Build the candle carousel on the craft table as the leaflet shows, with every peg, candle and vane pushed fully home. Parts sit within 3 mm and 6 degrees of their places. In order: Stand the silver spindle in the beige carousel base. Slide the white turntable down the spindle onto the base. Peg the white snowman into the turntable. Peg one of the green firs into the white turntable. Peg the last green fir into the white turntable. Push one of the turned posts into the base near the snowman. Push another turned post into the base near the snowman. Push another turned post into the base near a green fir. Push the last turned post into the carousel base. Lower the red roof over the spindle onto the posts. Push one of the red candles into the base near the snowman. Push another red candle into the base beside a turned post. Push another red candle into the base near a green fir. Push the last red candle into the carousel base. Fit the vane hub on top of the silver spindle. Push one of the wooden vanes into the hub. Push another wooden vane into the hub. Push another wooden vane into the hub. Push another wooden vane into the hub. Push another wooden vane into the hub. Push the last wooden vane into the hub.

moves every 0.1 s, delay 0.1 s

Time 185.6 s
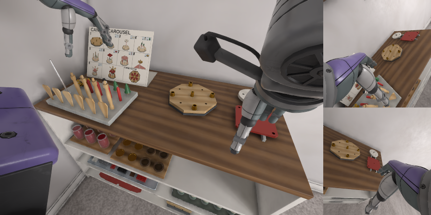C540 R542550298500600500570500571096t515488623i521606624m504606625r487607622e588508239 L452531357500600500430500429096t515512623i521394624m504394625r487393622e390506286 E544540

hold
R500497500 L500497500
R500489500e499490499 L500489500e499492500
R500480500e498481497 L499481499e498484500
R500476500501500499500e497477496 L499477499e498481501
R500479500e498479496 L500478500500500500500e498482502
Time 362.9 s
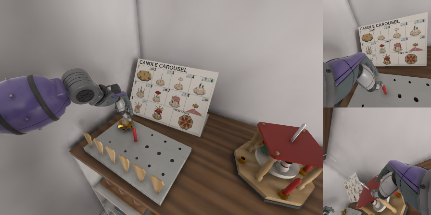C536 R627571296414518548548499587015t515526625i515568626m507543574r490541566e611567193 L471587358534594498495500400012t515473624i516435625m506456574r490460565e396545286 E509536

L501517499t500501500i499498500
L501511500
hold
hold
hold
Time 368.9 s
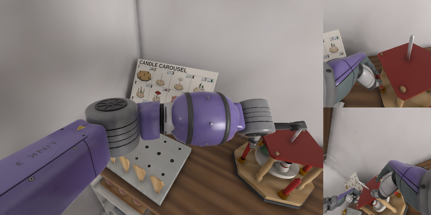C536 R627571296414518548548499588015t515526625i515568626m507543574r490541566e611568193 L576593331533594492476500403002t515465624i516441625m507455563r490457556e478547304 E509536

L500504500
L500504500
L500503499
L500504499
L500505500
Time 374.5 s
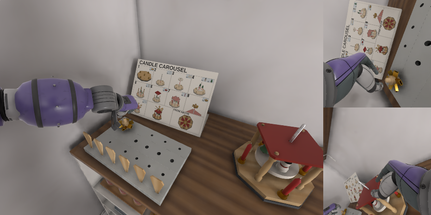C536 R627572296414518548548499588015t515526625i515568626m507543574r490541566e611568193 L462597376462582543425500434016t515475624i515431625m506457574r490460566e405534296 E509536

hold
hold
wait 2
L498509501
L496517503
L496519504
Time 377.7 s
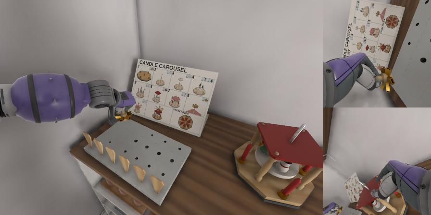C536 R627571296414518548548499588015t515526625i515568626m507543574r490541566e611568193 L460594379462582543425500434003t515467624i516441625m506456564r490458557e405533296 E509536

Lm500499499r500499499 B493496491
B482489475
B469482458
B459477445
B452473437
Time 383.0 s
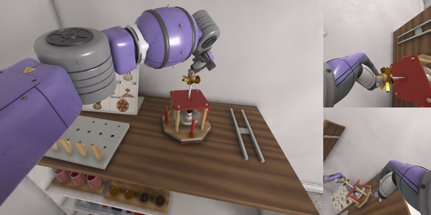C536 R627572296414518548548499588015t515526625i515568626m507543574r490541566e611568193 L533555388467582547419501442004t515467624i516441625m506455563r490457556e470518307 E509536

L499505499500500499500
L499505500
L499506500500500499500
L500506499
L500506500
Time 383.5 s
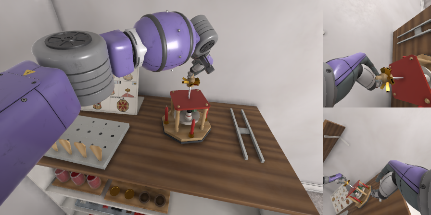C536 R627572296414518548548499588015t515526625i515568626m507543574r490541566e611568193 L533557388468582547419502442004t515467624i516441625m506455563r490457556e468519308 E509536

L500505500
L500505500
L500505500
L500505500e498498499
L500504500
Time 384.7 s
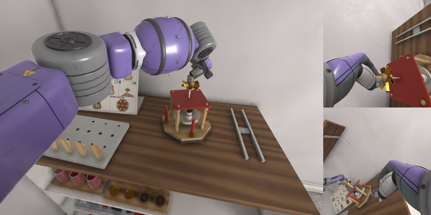C536 R627571296414518548548499588015t515526625i515568626m507543574r490541566e611568193 L533560387468582547419502442004t515467624i516441625m506455563r490457556e468519308 E509536

Lt500502500i500499500
Lt500502500i500498500
Lt500503500i500497500
Lt500506500i499493500m500501504r500501504
Lt500505500i499493500r500502506
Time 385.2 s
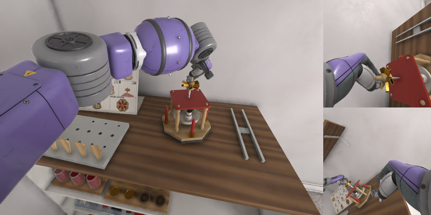C536 R627571296414518548548499588015t515526625i515568626m507543574r490541566e611568193 L533560387468582547419502441010t515471624i516437626m506455563r490457556e468520308 E509536

Lm500501508r500503507
Lr500501505
L501496499m500499504r500500504
L502489498m500500502
L503484496m500500502
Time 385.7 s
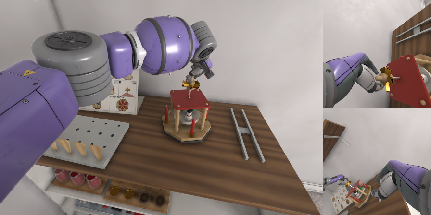C536 R627571296414518548548499588015t515526625i515568626m507543574r490541566e611568193 L533558387468582547419502441017t515475624i515431626m507456571r490460565e468519308 E509536

L503482496m500500502r500500501
L502486497m500500502
L501493498
hold
hold
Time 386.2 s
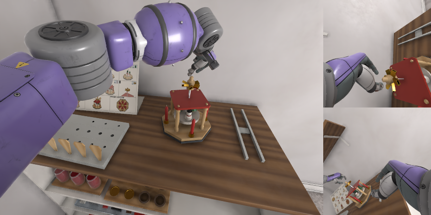C536 R627571296414518548548499588015t515526625i515568626m507543574r490541566e611568193 L534553385468582547419502441016t515475624i515431626m507457574r490460566e468516307 E509536

hold
Lt500504501i501495501m499500505
Lt500515502i501484502m499496521
Lt500528501i504473500m498475542
Lt501531498i507471497m499451544
Lt501522497i506480497m500443527
Li505490498m502464507
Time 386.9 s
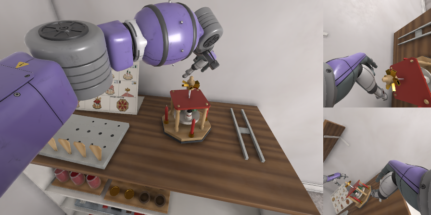C536 R627571296414518548548499588015t515526625i515568626m507543574r490541566e611568193 L534553385468582547419502441080t515505625i520400625m504422623r490460566e468516307 E509536

Lt500504499m502482500
hold
L500499500t500498501i500503501m500504500
L499492500500499499500t500492501i500508501m500511500
L496483498500498499500t500488501i500511501m500512500
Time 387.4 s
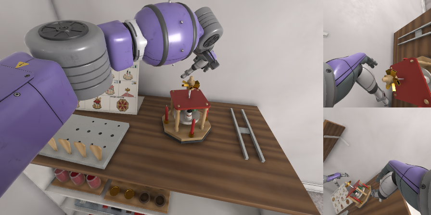C536 R627571296414518548548499588015t515526625i515568626m507543574r490541566e611568193 L534552385468582547419502441096t515511623i524396625m506398625r490460566e468516307 E509536

L485475492499497499500t500487501i500512500m500512500
L473474485498495498500i500511500m500512500
L459484478497493497500i500511500m500512500e451484500
L449497472496491496500t500497498i500512500m500512500e441488498
L444509470496490496500t500492499i500511500m500512500e438495495
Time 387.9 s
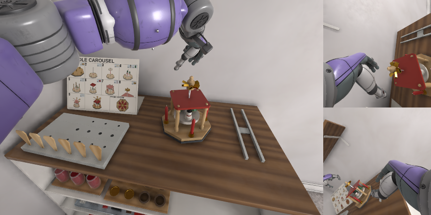C536 R627571296414518548548499588015t515526625i515568626m507543574r490541566e611568193 L518543376467585541426504433062t515496625i524417626m506420625r490460566e449508307 E509536

L445516470495489495500t500490500i500512500m500512500e442501492
L448522471494488495500t500489500i500512500m500512500
L448525471494488495500t500489500i500512500m500506500
L448528471494488495500t500489500i500506500m500505500
L449529472494488495500t500489500i500504500
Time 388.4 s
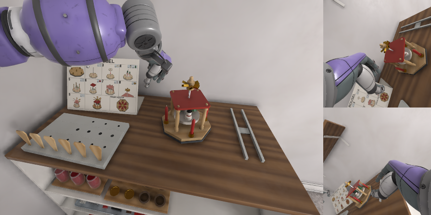C536 R627572296414518548548499588015t515526625i515568626m507543574r490541566e611568193 L492553362469591529440505420032t515481625i524434626m506434626r490460566e424511303 E509536

L450531473494487495500t500499499i500502499m500502499e458514479
L451533474494487495500t500496499i500504499m500503499r500500499e459515476
L452535474494488495500t500496500i500501500m500499500r500501500e460518473
L453536474495489495500t500497500m500501500r500501500e463518470
L454539474495490496500t500494499i500502499m500502499r500500498
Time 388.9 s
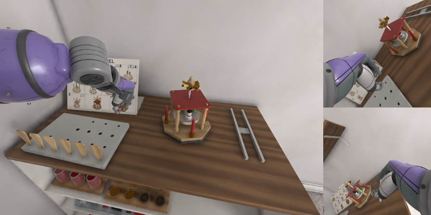C536 R627572296414518548548499588015t515526625i515568626m507543574r490541566e611568193 L466570348473595513460501408020t515472624i524438625m506437625r490460566e401519291 E509536

L457538476496491496500t499500500i500499500m500499500r500499500
L461539479496492497500t500497500i500501500m500501500
L467538483497493498500t500501501i500498501m500498501
L479530489498496498500
L488523494499498499500t500501500
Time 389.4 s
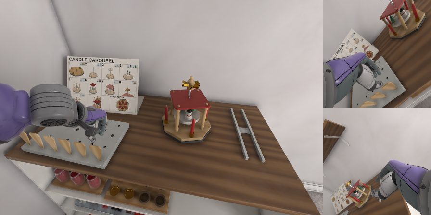C536 R627571296414518548548499588015t515526625i515568626m507543574r490541566e611568193 L445590336478597504474498404018t515470624i524437625m506437625r490459566e385529275 E509536

L495516498i500499500
L498511500
hold
hold
hold
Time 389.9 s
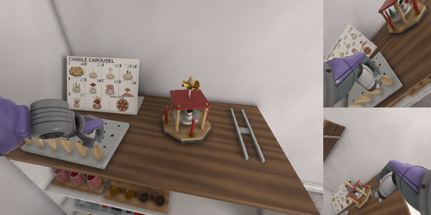C536 R627571296414518548548499588015t515526625i515568626m507543574r490541566e611568193 L443596336478598503475497403020t515471624i524436625m506436625r490459566e384532272 E509536

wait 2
L500509500500499499500
L499518499
L498520499
L498517499
L499514499
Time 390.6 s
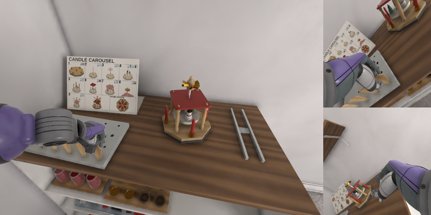C536 R627571296414518548548499588015t515526625i515568626m507543574r490541566e611568193 L443603335479598503475497403020t515471624i524436625m506436625r490459566e384534273 E509536

L499512500t500498500i500503500m500503500
L499508500t500496500i500505500m500505500
L499504500500499500500i500505500m500505500e501497502
Lt500496500i500506500m500505500
L500499501500500500500t500497500i500506500m500505500
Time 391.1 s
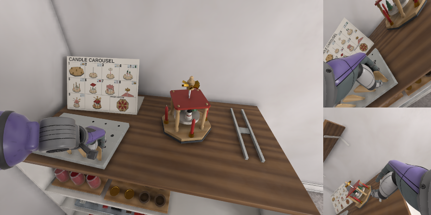C536 R627571296414518548548499588015t515526625i515568626m507543574r490541566e611568193 L442607335479598503476497403011t515467624i524441626m506441625r490459566e384535273 E509536

L500500500t500497500i500506500m500505500
Lt500496501i500506500m500505500
Lm500504500
Lt500499499i499502499m500501499
Lt500494497i499503498m500502498r500500499
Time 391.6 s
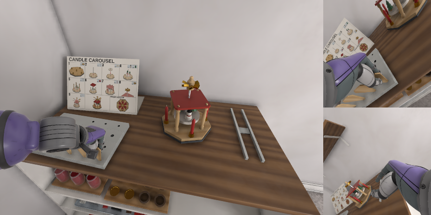C536 R627571296414518548548499588015t515526625i515568626m507543574r490541566e611568193 L442607335479598502476497403002t515465625i524449626m506447626r490459566e384535274 E509536

Lt501492496i499503498m500502498r500500497
L500499500t501489497i500503499m500504499
L500492500i500502499r500500497
L500484500t501491498r500500497
L501478500499501500500
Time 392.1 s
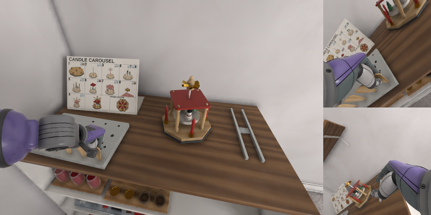C536 R627571296414518548548499588015t515526625i515568626m507543574r490541566e611568193 L442605335479598503476498403000t515465625i524450625m507449625r490459562e384534273 E509536

L503474503499503501500r500500497
L511470510497508502500
L520468518495514502500
L531469527495519499500r500499498
L539473533496521494500
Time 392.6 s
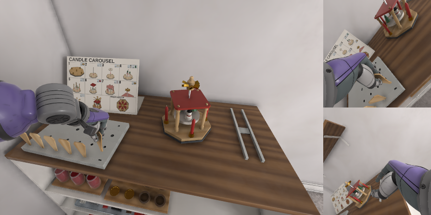C536 R627571296414518548548499588015t515526625i515568626m507543574r490541566e611568193 L448590341478597501461492408000t515465625i524451625m507449625r490459559e386530276 E509536

L541476535498521486500e517492522
L540478533502520478500e512497514
L537479530507517471500
L533481527511512467500
L529484524513507465500t502490497i500499500m499504498r500499500
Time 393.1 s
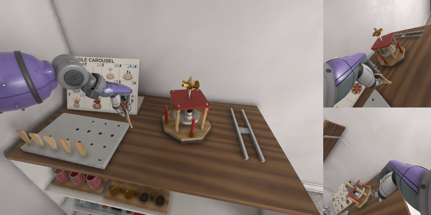C536 R627571296414518548548499588015t515526625i515568626m507543574r490541566e611567193 L471577357514599507432514428000t515465625i524451625m507449625r490458557e394527286 E509536

L526485521514502465500
L521488517513498470500
L518491514512496474500
L519492512511495475500
L524491513511492473500
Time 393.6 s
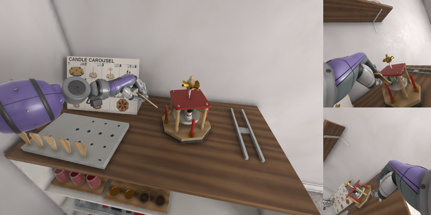C536 R627571296414518548548499588015t515526625i515568626m507543574r490541566e611568193 L487568368563573526453563438000t515465625i524451625m506449625r490457557e395543286 E509536

L527490514511490472500
L527492514509489474500
L525496514507489478500
L521498511505492485500
L516502506
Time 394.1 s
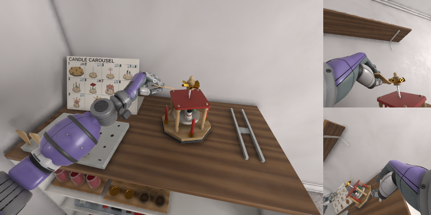C536 R627571296414518548548499588015t515526625i515568626m507543574r490541566e611567193 L501562376581534547497584446000t515465625i524451625m506449625r490457557e416579283 E509536

L511502503
L508502502
L505502502
hold
hold
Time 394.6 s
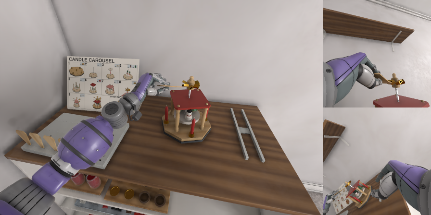C536 R627571296414518548548499588015t515526625i515568626m507543574r490541566e611568193 L506563378581531549500584446000t515465625i524451625m506449625r490457557e426586283 E509536

hold
hold
L499499499498498498500
L498497499496496497500
L499496499496496497500
L500497500497497497500
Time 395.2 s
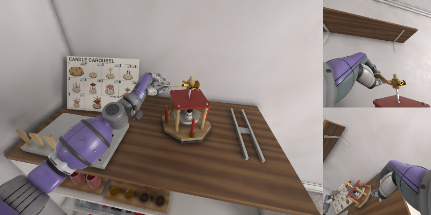C536 R627571296414518548548499588015t515526625i515568626m507543574r490541566e611568193 L505562378580531551504583444000t515465625i524450625m506449625r490457557e423584283 E509536

L501500500498498498500
hold
hold
L500499500
hold
Lt503490497i500501500m500505497
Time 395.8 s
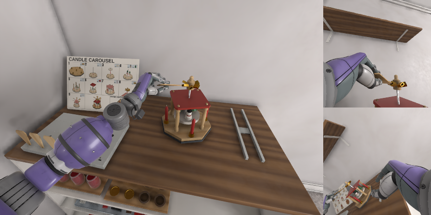C536 R627571296414518548548499588015t515526625i515568626m507543574r490541566e611568193 L506562378580530552508581442000t515465625i524450625m506449625r490457557e421582284 E509536

hold
hold
L501500501
hold
L503501501
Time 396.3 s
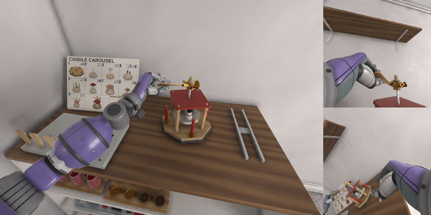C536 R627571296414518548548499588015t515526625i515568626m507543574r490541566e611568193 L506562378580530552507581442000t516464624i524449626m507449625r490457557e421582284 E509536

L504501502
L504501502
L503501501
L503501501
L503501501
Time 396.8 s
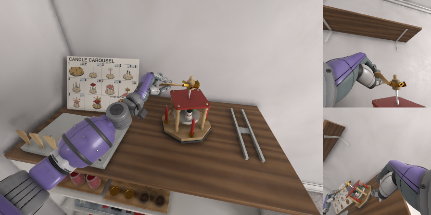C536 R627571296414518548548499588015t515526625i515568626m507543574r490541566e611568193 L507562378580530552507581442000t516464624i524449626m507449625r490457557e423582285 E509536

L504501501
L505501502
L505501502
L505501502t500491497m499504498
L505501502
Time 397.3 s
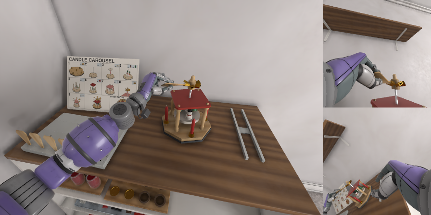C536 R627571296414518548548499588015t515526625i515568626m507543574r490541566e611568193 L510563379580530552507581442000t516464624i524449626m507449625r490457557e425583286 E509536

L506501502
L500500500
hold
hold
L500500500
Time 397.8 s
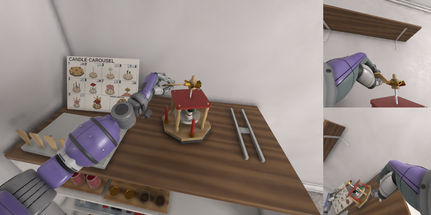C536 R627571296414518548548499588015t515526625i515568626m507543574r490541566e611568193 L510563380580530552507581442000t515464624i524449626m506449625r490457557e426583286 E509536

hold
hold
L498499499
L495499498
L494499498500501500500
